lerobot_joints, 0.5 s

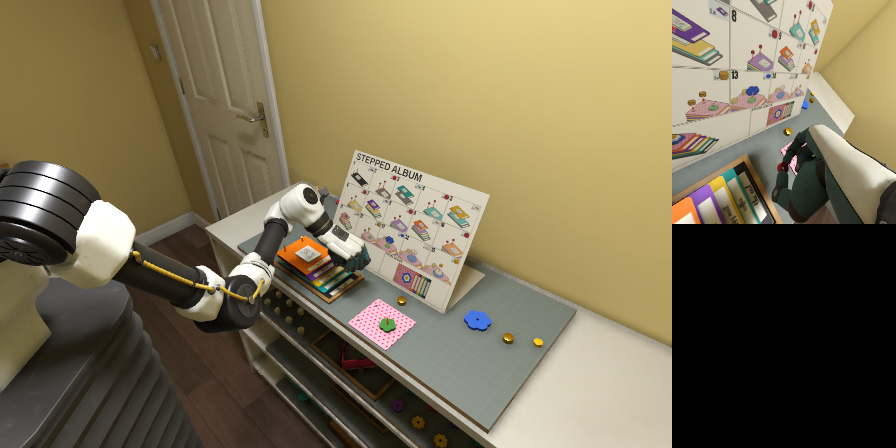R joints 20 20 73 -19 -98 93, 432 -490 887, 0 0 -100, -22 -97 0, 3, tips 18 33 106, 18 59 108, 6 44 65, -10 42 58, -21 41 53. Torso joints 440. Base. Camera -353 -589 1558, 82 13 -56, 10 -99 -8
{"j1.pos": 20.4, "j2.pos": 19.9, "j3.pos": 73.3, "j4.pos": -18.7, "j5.pos": -98.1, "j6.pos": 93.1, "grip.pos": 4, "thumb_x.pos": 17.9, "thumb_y.pos": 33.5, "thumb_z.pos": 105.7, "index_x.pos": 18.2, "index_y.pos": 59.3, "index_z.pos": 107.7, "middle_x.pos": 6.2, "middle_y.pos": 44.5, "middle_z.pos": 65.0, "ring_x.pos": -9.7, "ring_y.pos": 41.5, "ring_z.pos": 58.4, "little_x.pos": -21.3, "little_y.pos": 41.1, "little_z.pos": 52.7, "t1.pos": 439.5, "forward.pos": 0.0, "left.pos": 0.0, "turn_left.pos": 0.0}

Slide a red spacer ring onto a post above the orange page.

{"j1.pos": 26.0, "j2.pos": 8.6, "j3.pos": 69.1, "j4.pos": -26.6, "j5.pos": -80.9, "j6.pos": 68.5, "grip.pos": 0, "thumb_x.pos": 16.9, "thumb_y.pos": 35.5, "thumb_z.pos": 105.7, "index_x.pos": 18.6, "index_y.pos": 56.1, "index_z.pos": 106.4, "middle_x.pos": 6.2, "middle_y.pos": 44.5, "middle_z.pos": 64.9, "ring_x.pos": -9.9, "ring_y.pos": 41.0, "ring_z.pos": 58.7, "little_x.pos": -21.0, "little_y.pos": 41.1, "little_z.pos": 52.5, "t1.pos": 439.5, "forward.pos": -0.1, "left.pos": -0.1, "turn_left.pos": 0.0}
